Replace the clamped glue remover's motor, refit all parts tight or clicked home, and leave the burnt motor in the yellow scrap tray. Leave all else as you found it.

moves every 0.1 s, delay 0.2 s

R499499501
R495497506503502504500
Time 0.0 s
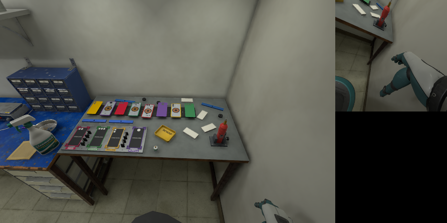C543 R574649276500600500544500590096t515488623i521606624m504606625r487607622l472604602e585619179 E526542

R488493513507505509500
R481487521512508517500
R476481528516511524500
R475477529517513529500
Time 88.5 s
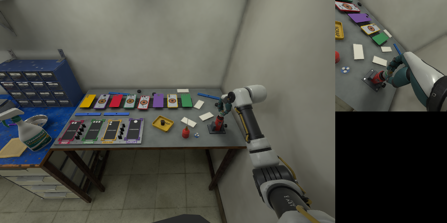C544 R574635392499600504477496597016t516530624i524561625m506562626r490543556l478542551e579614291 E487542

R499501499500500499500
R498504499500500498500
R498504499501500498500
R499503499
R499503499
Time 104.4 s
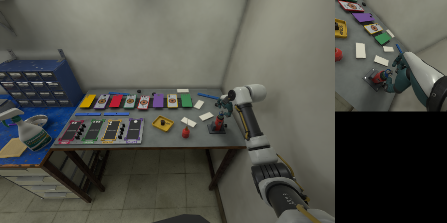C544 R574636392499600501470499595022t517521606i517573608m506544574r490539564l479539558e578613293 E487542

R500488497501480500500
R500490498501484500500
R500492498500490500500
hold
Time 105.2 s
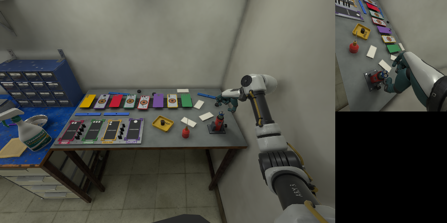C544 R575629391499600501435498576022t517521606i517573608m506544574r490540566l478539559e582605298 E487542

Rt501495508i500508510m500501511
R499498498t503484516i501520517m499513534
Rt501474516i504526514m499543547
Rt497473508i505522505m500557537
Rt497484501i506511499m501547516
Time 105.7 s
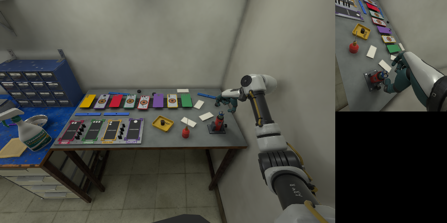C544 R574629391499600501435498576034t518515615i517583619m506544589r490540566l478539559e581605298 E487542

Rt497493498i504504499m501526502
hold
hold
R499499499t500509501i500495501m500496500
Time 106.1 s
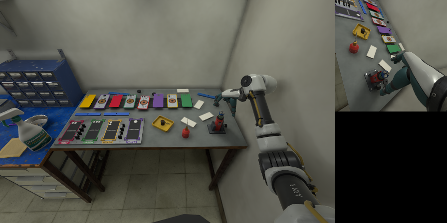C544 R574629391499600501435498576096t516489624i523602625m506602626r490540566l478539559e582605298 E487542

R499500499t500510502i500495501
Rt500509501i500494501m500495500
Rt500506500i500496500m500495500
R499499498t500504500i500496500m500495500
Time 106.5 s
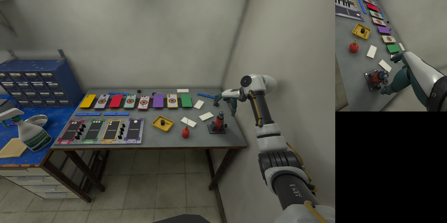C544 R574630391499600501435498576091t515495624i524601626m506602625r490540566l478539559e581605298 E487542

Rt500505500i500496500m500495500
Rt500506500i500496500m501495500
Ri500496500m501495500
R499499499t500505500i500496500m500495500
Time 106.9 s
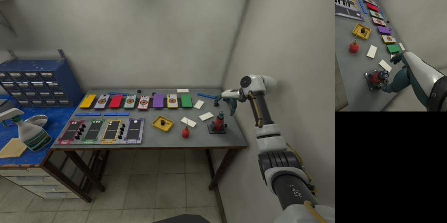C544 R574630391499600501435498576079t515502624i524595626m506597625r490540566l478539559e581605298 E487542

Rt500505500i500496500m500495500
Ri500496500m500495500
Rt500504500i500496500m500495500
Rt500504500i500496500m500495500
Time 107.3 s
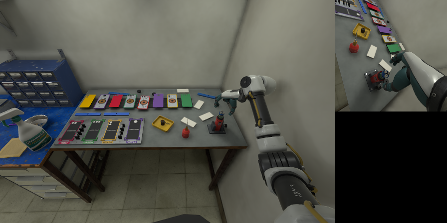C544 R574631391499600501435498576067t515508624i524590626m506590625r490540566l478539559e581605298 E487542

Rt500504500i500496500m500495500
R499499499t500503500i500496500m500495500
Rt500503500i500496500m500495500
Rt500503500i500496500m500495500
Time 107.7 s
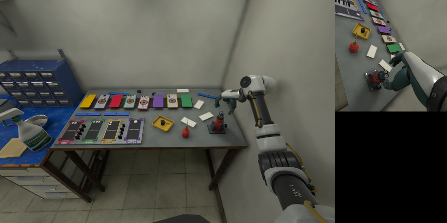C544 R574631391499600501435498576056t515513624i524585626m506584625r490540566l478539559e581605298 E487542

R500498498t500503500i500495500m500495500
R500499498t500503500i500495500m500495500
Rt500503500i500495500m500495500
Rt500504500i500494500m500495500
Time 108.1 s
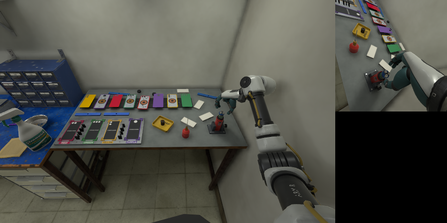C544 R574631391499600501435498576047t515517624i523580626m506578625r490540566l478539559e581605298 E487542

Rt500498500i500494500m500495500
R499499499i500494500m500495500
Ri500494500m500495500
Ri500494500m500495500
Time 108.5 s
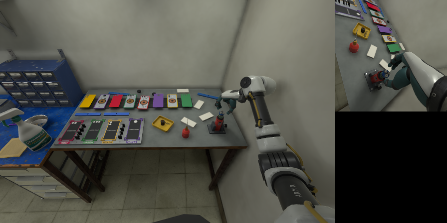C544 R574631391499600501435498576038t515520624i523573626m506572625r490540566l478539559e581605298 E487542

Ri500494500m500495500
Ri500494500m500495500
R499499498i500494500m500494500
Ri500494500m500494500
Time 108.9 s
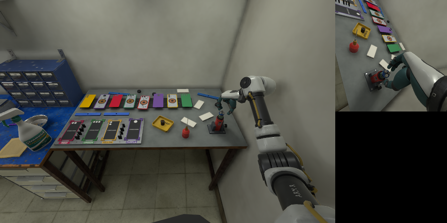C544 R574631391499600501435498576035t515516624i523567626m506566626r490540566l478539559e581605298 E487542

Ri500494500m500494500
R499498499t500507500i500497499m500498499
Rt501517497i499494497m500495497r500500498l501500498
R499499499t500508500i500499500m500499500r499500500l501500500
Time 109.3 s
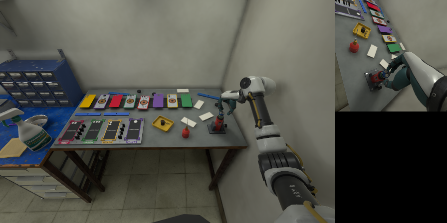C544 R574632391499600501435498576027t515516624i524558626m506558626r490540566l478539559e581605298 E487542

Rt500505500
R499501499t499501501r500500501l500500501
R499502499t500504500
R499503498t500505500
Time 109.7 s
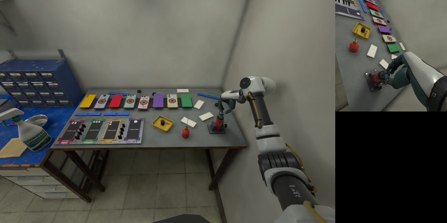C544 R574632391499600501435498576013t515527624i523556625m506556625r490540566l479539559e581605298 E487542

R499503498t500505500
R500505498t500504500
R500507498t500504500
R500508498t500504500
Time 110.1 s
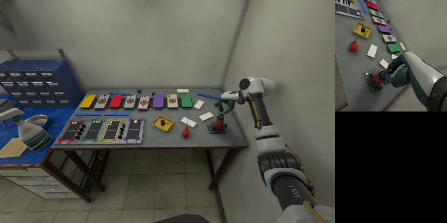C544 R574633391499600502435498576009t515531624i523556626m506556625r490540566l479539559e581606298 E487542

R500508498t500505499i499496499m500497499
R500509497t500506498i499495498m500496498r500500498l500500499
R501511497m500496499r500500497l500500498
R501512498l500500498
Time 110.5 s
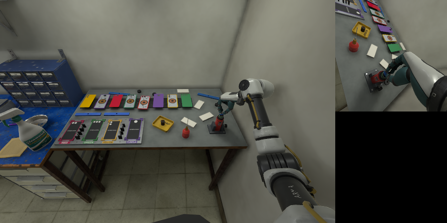C544 R574634392499600503435497576006t515535624i524556626m506557625r490540566l479539559e581606298 E487542

R501514498
Rl501500499
hold
Rr500501499
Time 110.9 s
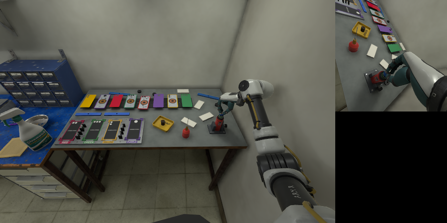C544 R575635393498600503435496576005t515534624i523555625m507555624r490540563l478539557e581606299 E487542

hold
hold
R501507497
R501500497t500505499i500498500m500499500
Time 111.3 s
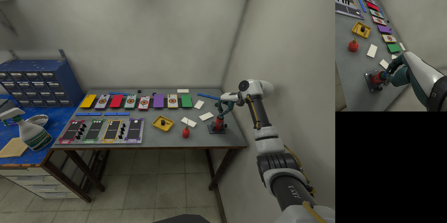C544 R575635393498600504435496576006t515534624i523554625m507555624r490541562l479539557e581606299 E487542

R501494498t500501500i500499500
R500488498t500497500i500502500m500500499
R499482498t500494501i500504500m500504500
R498481498t500486501i500516501m500515501r500500501l500500501
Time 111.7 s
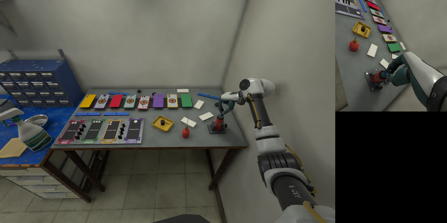C544 R575634391499600501435498576003t516536624i523554625m507554624r490541562l479539557e581606297 E487542

R498487498t500478500i500525500m500525501r500500502l500500502
R499493499t500483500i500522500m500521501
Rr500500502l500500502
hold
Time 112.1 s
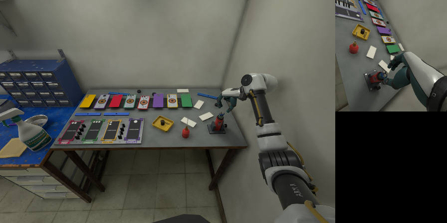C544 R574628391499600502435498576040t516518625i523573625m507574625r490541564l479539558e582604299 E487542

Rr500499501
R499498498
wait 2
R499500499t500505500i500495500m500495500
R499502499500499501500
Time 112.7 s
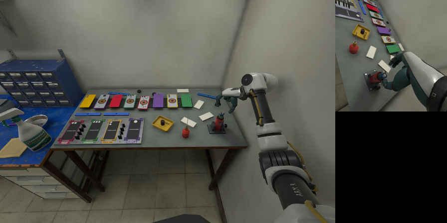C544 R574628391499600501435498576053t515513624i523581625m507581625r490540566l479539560e582604299 E487542

R499502499t499505500i500495500m500495500
R499501499501500500500t499504500i500495500m500495500
R499500498501500500500t500504500i500495500m500495500
R499500498t500504500i500496500m500495500
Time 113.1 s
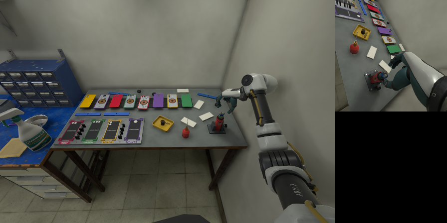C544 R574629391498600501435498576045t516516624i523577625m507576625r490540566l479539560e582604299 E487542

R499500498t500504500i500496500m500495500
R499501499t500504500i500496500m500495500
R499500499501499500500t500505500i500496500m500495500
R499500499t500505500i500496500m500495500
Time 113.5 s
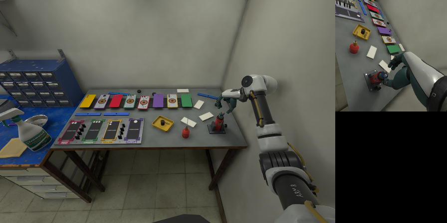C544 R574630391498600502435497576034t515521625i523571625m507570625r490540566l479539560e582605298 E487542

R499500498t500505500i500496500m500495500
R499500499t500505500i500496500m500495500
R499500499501500501500t500505500i500496500m500495500
R499500499t500505500i500496500m500495500
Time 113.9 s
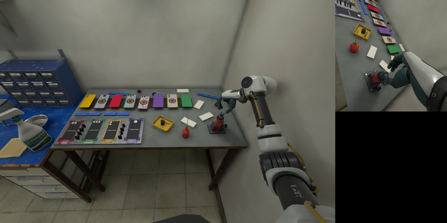C544 R574631391498600503434496575022t515527625i523566625m507563625r490540566l479539560e582605298 E487542

R499500498t500505500i500495500m500495500
R499500499t500505500i500495500m500497500
R499500499500499500500t500505500i500495500
R499500499t500507498i500497499m499497499
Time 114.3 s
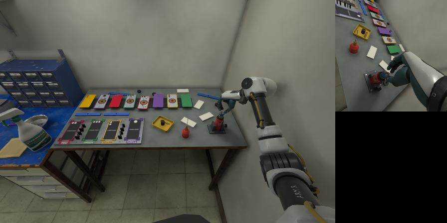C544 R574632391497600503434495575012t515532625i523561625m507558625r490540566l479539560e582605297 E487542

R499502498t500501500i500499500m500499500
R499503498t499500500i500499500m500501500
R499504498
R499504499t500499500m500501500
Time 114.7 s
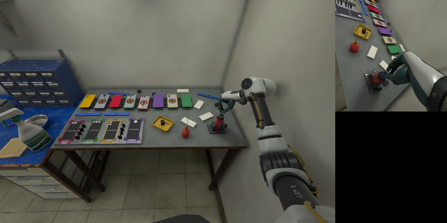C544 R574632392497600503434495575001t515539624i523556625m506555625r490540566l479539560e582605297 E487542

R499506499
R499506499
R500508499
R500509499i501501501
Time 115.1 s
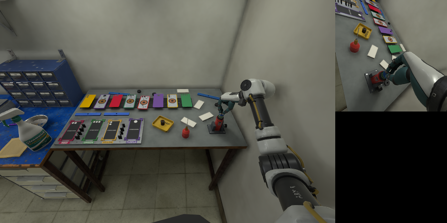C544 R574634392497600504434495575002t515537624i523555625m506555625r490540566l479539560e582606297 E487542

R500510499t500500501
R500511498m500501501
R500511498499500500500i500503500
Rt500501500i500504501m500501501
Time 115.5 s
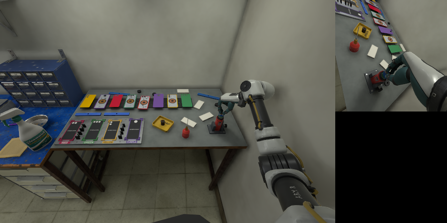C544 R574635392496600505434494574002t515537624i524554625m506555625r490540566l479539560e582606298 E487542

hold
Rm500502501
R499510499i501503501
R499505499t500501499
